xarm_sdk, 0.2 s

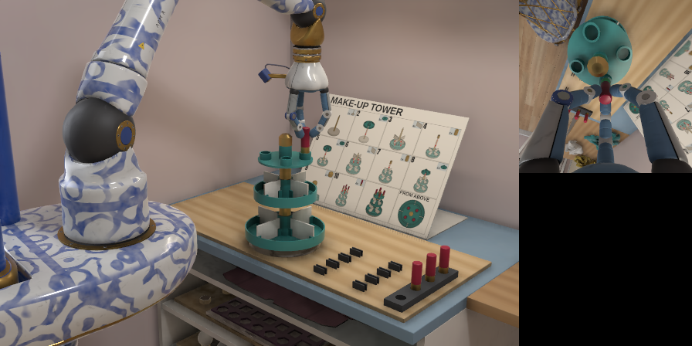R 560 74 271, -1 0 -100, 99 14 -1, 15, tips 0 -15 146, 13 8 146, -14 8 146. Camera -367 -973 626, 58 76 -31, 79 -61 0
arm.set_servo_cartesian([560.2, 74.1, 271.3, -179.6, -0.1, 98.2])
arm.set_gripper_position(91)
arm.move_thumb(0.0, -15.5, 146.2)
arm.move_index(13.4, 8.0, 146.2)
arm.move_middle(-13.6, 8.0, 146.1)

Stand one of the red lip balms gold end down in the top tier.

arm.set_servo_cartesian([560.2, 73.8, 271.3, -179.6, -0.1, 98.2])
arm.set_gripper_position(110)
arm.move_thumb(0.0, -17.2, 146.1)
arm.move_index(14.2, 8.9, 146.1)
arm.move_middle(-14.3, 8.8, 146.0)
